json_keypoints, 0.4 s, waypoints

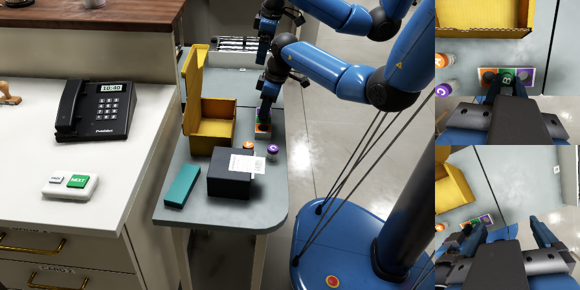R 453 -187 194, 13 -5 -99, 0 -100 5, 94. L 416 -49 62, 18 0 -98, -2 -100 0, 27. Base. Camera 315 800 657, 22 -72 -66, -96 -28 -2
{"right": {"points": [438.0, -180.8, 313.1, 453.4, -130.4, 191.2, 453.3, -244.2, 197.4]}, "left": {"points": [394.6, -48.3, 180.4, 415.7, -72.2, 62.3, 416.4, -25.0, 62.3]}, "base": [0.0, 0.0, 0.000]}

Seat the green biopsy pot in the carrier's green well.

{"right": {"points": [437.9, -181.3, 313.0, 453.0, -130.3, 191.2, 452.9, -244.2, 196.9]}, "left": {"points": [401.2, -25.8, 190.1, 414.0, -63.7, 71.0, 422.9, 10.1, 71.6]}, "base": [0.2, 0.1, 0.000]}
